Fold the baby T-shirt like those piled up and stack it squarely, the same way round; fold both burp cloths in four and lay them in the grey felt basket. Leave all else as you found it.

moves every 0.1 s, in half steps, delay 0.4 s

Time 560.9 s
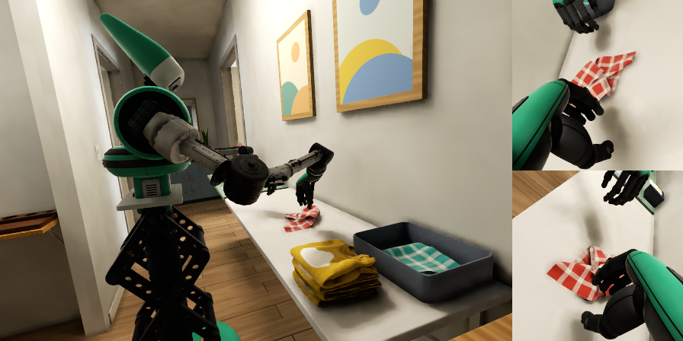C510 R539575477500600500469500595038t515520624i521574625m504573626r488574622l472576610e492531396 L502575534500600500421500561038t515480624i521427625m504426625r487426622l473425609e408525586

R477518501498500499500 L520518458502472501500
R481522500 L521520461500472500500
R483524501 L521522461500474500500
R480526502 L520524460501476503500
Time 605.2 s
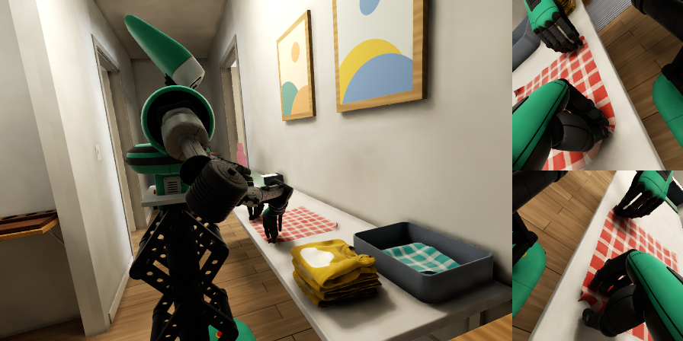C510 R505599463500600500475500597030t515524624i521569625m504569625r488570622l472572609e480530366 L485599523500600500462500593000t515459625i521447626m505451627r487453622l472451609e413524592

R561472526500530500500
R564486529500530500500
R563496533501528498500
R560500536501528498500
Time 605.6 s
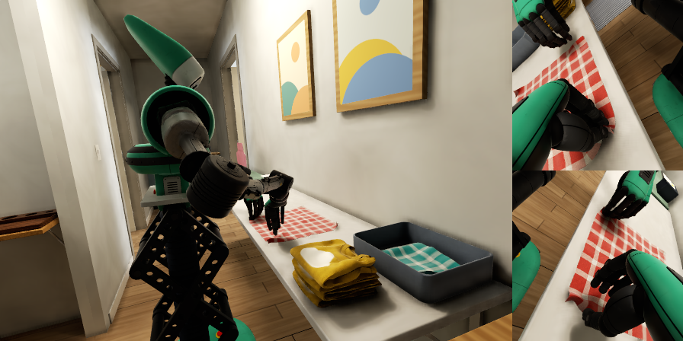C510 R508590464501600500482500598030t515524624i521569625m504569625r488570622l472572609e481527365 L485599523500600500462500593000t515459625i521447626m505451627r487453622l472451609e413524592

R558502540501528498500
R560504543501528498500
R560506541501528498500
R560506536500526500500
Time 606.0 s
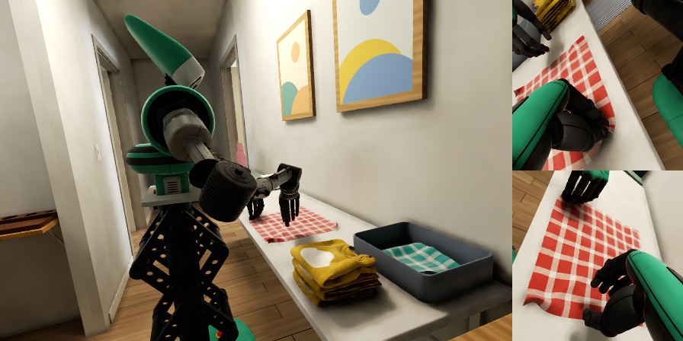C510 R521587470500600500503500600030t515524624i521569625m504569625r488570622l472572609e485532371 L485599523500600500462500593000t515459625i521447626m505451627r487453622l472451609e413524592

R559508532498522499500
R559516526498520499500
R558526521496520499500
R557536519496516499500
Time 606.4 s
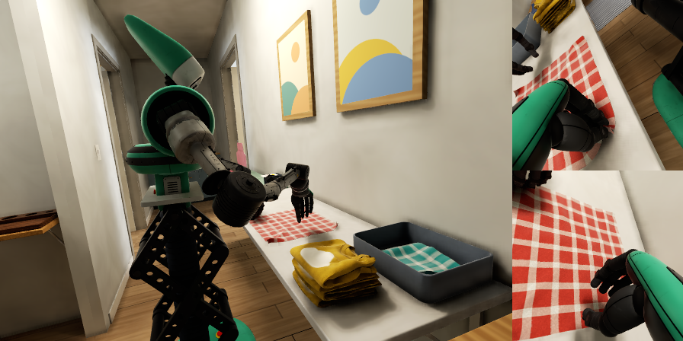C510 R534588479500600500525500597030t515524624i521569625m504569625r488570622l472572609e489539382 L485599523500600500462500593000t515459625i521447626m505451627r487453622l472451609e413524592

R552542515496512501500
R541534503
R530524493499502497500
R515512492
